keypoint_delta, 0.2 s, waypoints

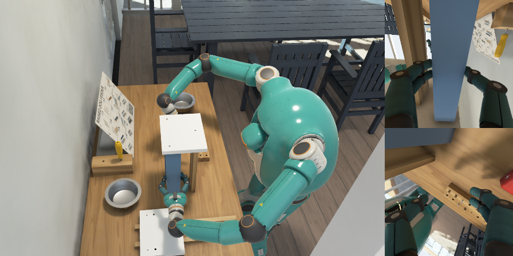R 8 1155 1139, 44 86 -26, -47 47 74, 80, tips 0 -49 145, 12 48 146, -12 48 147. L -40 1112 873, -10 -1 99, -99 2 -10, 53, tips 0 35 145, 12 -35 146, -12 -35 146. Base. Camera 1283, 2 68 73, 100 -4 0

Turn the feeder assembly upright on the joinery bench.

R494502508488468458532492474t500500500i500500500m500499499 L499500500518500502488501497t500460485i500533490m500533490 B500500500
